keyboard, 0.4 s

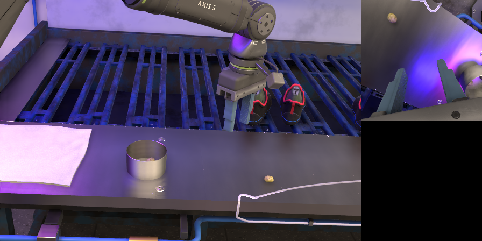R 148 426 811, -1 100 0, -69 -1 -73, 46. Camera 567, 3 47 88, 100 -6 0

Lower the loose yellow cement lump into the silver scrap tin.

> d65 f57 s13 q12
